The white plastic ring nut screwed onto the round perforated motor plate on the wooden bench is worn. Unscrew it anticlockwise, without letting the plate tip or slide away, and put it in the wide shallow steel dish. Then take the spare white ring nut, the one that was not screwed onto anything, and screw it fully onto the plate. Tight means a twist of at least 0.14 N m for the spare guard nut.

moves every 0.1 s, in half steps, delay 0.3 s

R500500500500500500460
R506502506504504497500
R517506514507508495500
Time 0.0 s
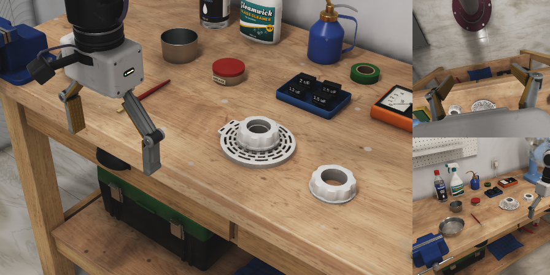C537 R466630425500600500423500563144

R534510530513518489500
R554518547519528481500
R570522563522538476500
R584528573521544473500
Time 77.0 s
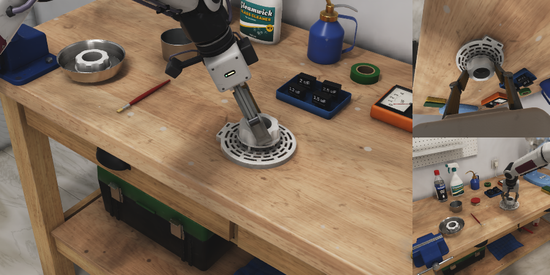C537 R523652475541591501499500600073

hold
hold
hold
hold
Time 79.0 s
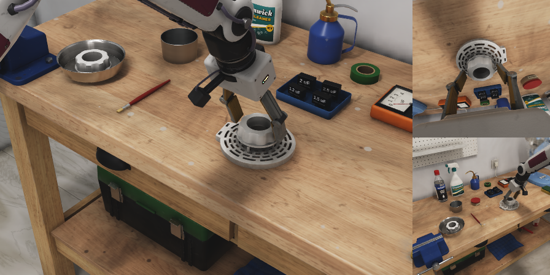C537 R524652474523592532418500557085

R503500499502430501500
R503500499502420501500
R504500500500412500500
R503502499500428500500
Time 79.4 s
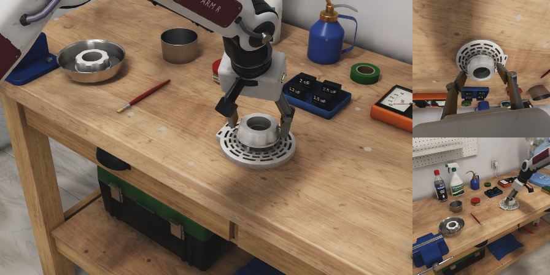C537 R524652474512592538404501528085

R500502500500458500500
hold
hold
R500500500500500500500
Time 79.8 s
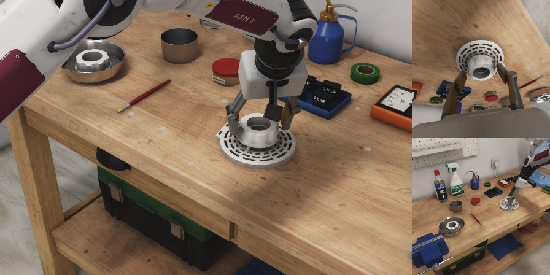C537 R524652474492592539402500480085

hold
R500500500500500500460
R500500500500500500460
R500500500500500500460
R500500500500500500460
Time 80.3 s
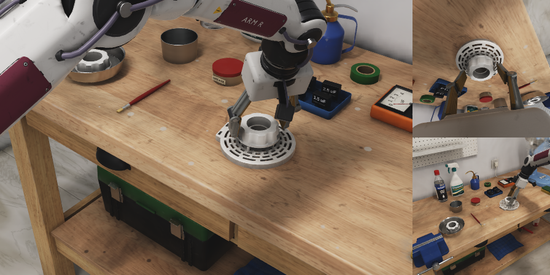C537 R524652473489592538404500473085

R500500500500500500490
R500506500500500500490
R499518497500502500490
R497522496500524500500
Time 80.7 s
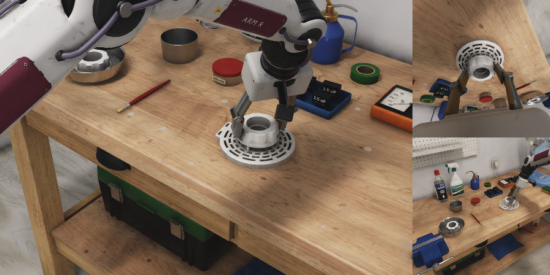C537 R524652473489592538404500473073

R495524497500556500500
R495524497497578501500
R495524497497582501500
R495524497497576501500
R495524497497568501500
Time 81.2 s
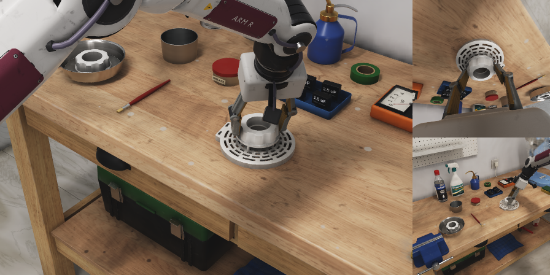C537 R524652473497591541400500493073

R495524497496560503500
R494524499496556503500
R494524499496552503500
R494524499496550503500
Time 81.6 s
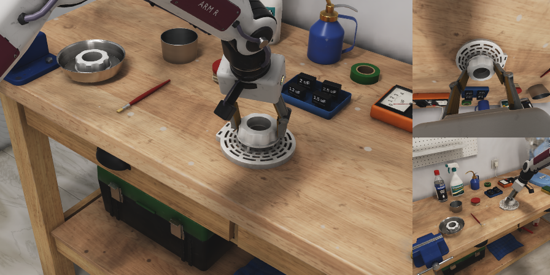C537 R524652473516591538407500538073

R496524500498550504500
R496524500498550504500
R496524500498552504500
R496524500498554504500
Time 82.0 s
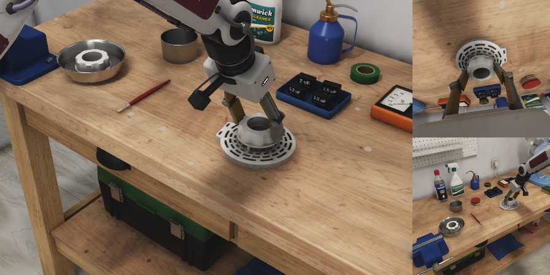C537 R523652474527591531424500565073

R496524500498556504500
R496524500498562504500
R496524500500568504500
R496524500500578504500
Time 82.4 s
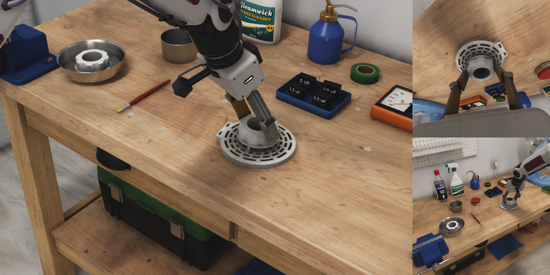C537 R523653474536591521449500586073

R497524501500586504500
R497516501501570503500
R499504502501544503512
R500500500
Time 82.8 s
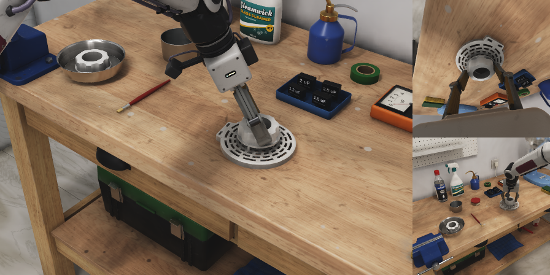C537 R523653474541591504489500599073

hold
hold
hold
hold
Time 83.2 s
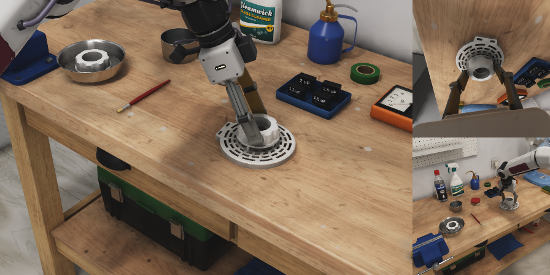C537 R523653475540592494516500599074

hold
R500500500500478500500
R501500498500446500500
R501500498500422500500
R501498498500416500500
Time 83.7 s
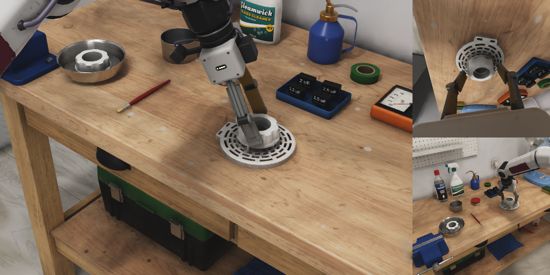C537 R523653475539592494515500599086

R501498498500424500500
R502498496500432500500
R501500498500438500500
R501500498500442500500
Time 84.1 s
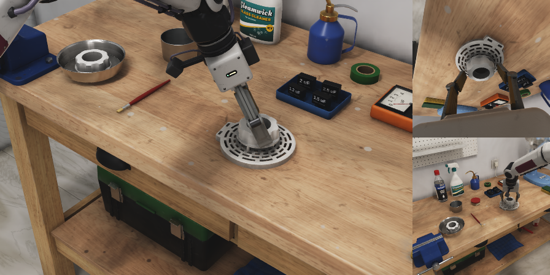C537 R523653475538592511471500596086

R501500498500446500500
R502500496500448500500
R503500499500448500500
R503500499500446500500
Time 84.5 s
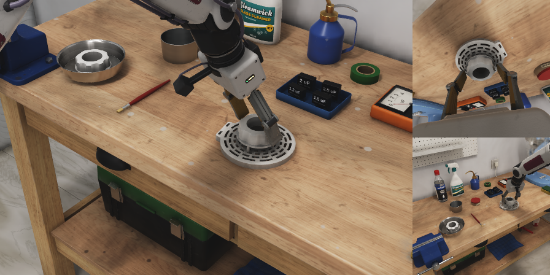C537 R523653474533592523441500581086

R502500501499446502500
R503500499502444501500
R501500498502440501500
R501500498500434500500
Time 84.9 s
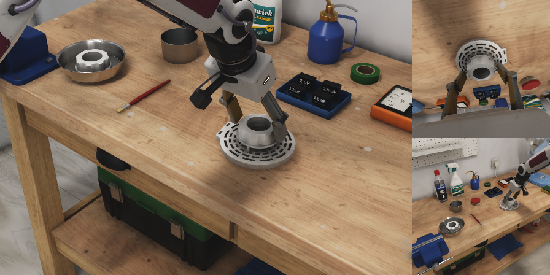C537 R524653474524592532419501558086

R502500501500426500500
R504500500500418500500
R504502500500414500500
R503500499500436500500
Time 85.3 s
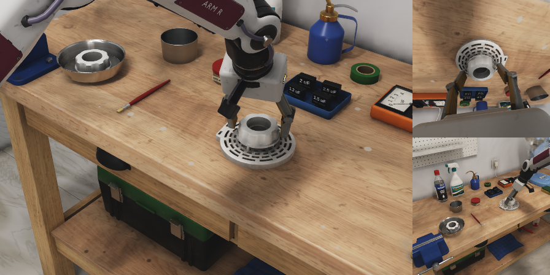C537 R524653474510592539403500525086

R500502500500466500500
hold
hold
hold
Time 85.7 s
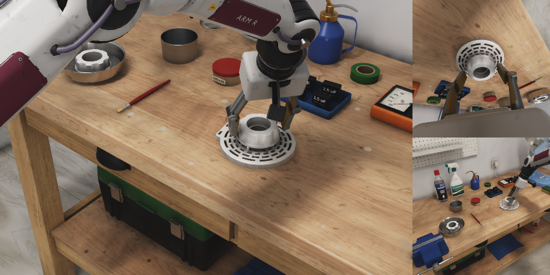C537 R524653474490592538403500475086

R500498500500500500460
R500498500500500500460
R500500500500500500460
hold
R500500500500500500460
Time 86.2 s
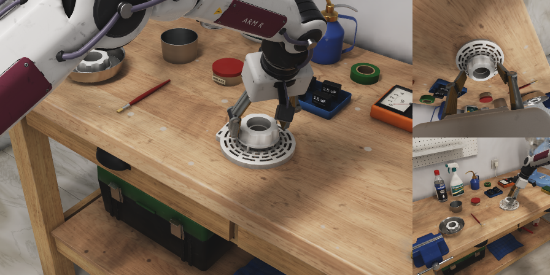C537 R524653474489592538404500473086

R500500500500500500490
R500502500500500500490
R498510499500500500490
R497520496500506500500
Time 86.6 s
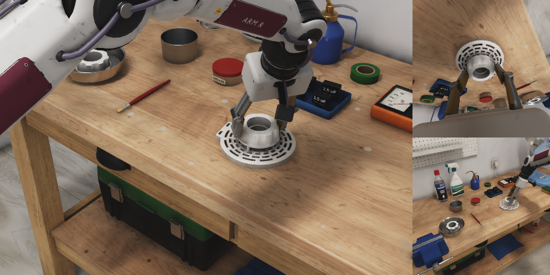C537 R524653474489592538404500473074

R495524497500532500500
R495524497500564500500
R495524497497582501500
R495524497497582501500
R495524497497572501500
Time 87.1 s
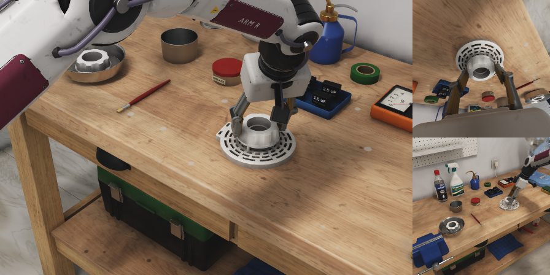C537 R524653473496591541401500490074

R495524497497566501500
R495524497496560503500
R495524497496554503500
R495524497496552503500
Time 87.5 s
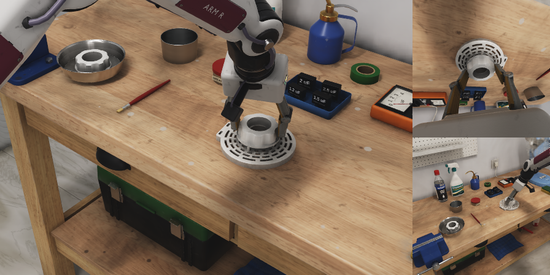C537 R524653474515591539407500536074

R495524497496550503500
R494524499498550504500
R494524499498550504500
R496524500498552504500
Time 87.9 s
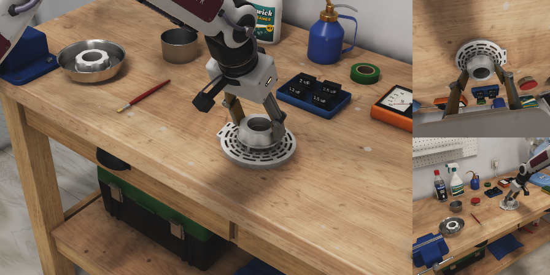C537 R524653474525591532421500561074

R496524500498554504500
R496524500498558504500
R496524500498564504500
R496524500498572504500
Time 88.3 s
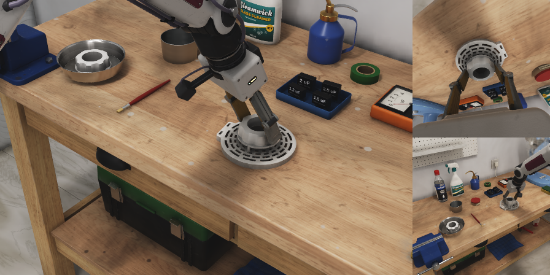C537 R523653474535591522447500585074

R496524500500582504500
R496522500501584503500
R497512501501562503500
R499504502501534503511
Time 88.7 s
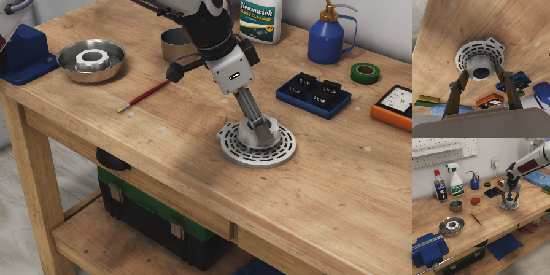C537 R523653474540591508481500598074

R500500500501512503500
hold
R500500500
hold
